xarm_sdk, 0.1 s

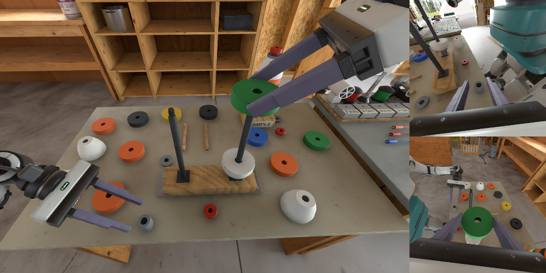R 407 -94 334, 16 70 -70, 97 -23 0, 88. L 283 180 73, -15 -82 -55, -98 19 0, 52. Base. Head 0 46. Camera 150 0 489, 69 0 -72, 0 -100 0
right.set_servo_cartesian([407.3, -94.1, 334.0, -180.0, -45.9, 76.8])
right.set_gripper_position(588)
left.set_servo_cartesian([283.3, 179.6, 73.3, 180.0, -56.4, -100.7])
left.set_gripper_position(344)
base.move(0.0, 0.0, 0.0)
head.move(0.1, 46.4)

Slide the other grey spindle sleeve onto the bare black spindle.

right.set_servo_cartesian([406.2, -94.0, 317.0, -179.9, -45.9, 76.8])
right.set_gripper_position(506)
left.set_servo_cartesian([281.9, 175.3, 61.4, 179.9, -56.4, -100.6])
